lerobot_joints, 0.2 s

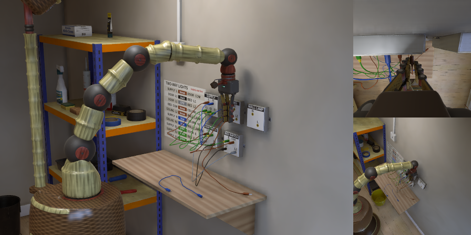R joints 36 21 16 60 0 80 -16, 588 -395 336, 4 -2 -100, -34 -94 1, 10. Torso joints 194. Base. Camera -1266 -1382 854, 80 55 -24, 57 -82 0
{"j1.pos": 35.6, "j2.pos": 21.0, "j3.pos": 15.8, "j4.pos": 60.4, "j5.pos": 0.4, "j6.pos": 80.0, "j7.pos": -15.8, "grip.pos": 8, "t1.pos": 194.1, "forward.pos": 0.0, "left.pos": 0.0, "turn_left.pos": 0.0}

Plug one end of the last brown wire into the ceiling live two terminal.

{"j1.pos": 35.5, "j2.pos": 20.9, "j3.pos": 15.9, "j4.pos": 60.5, "j5.pos": 0.4, "j6.pos": 79.6, "j7.pos": -15.7, "grip.pos": 0, "t1.pos": 194.1, "forward.pos": 0.0, "left.pos": 0.0, "turn_left.pos": 0.0}
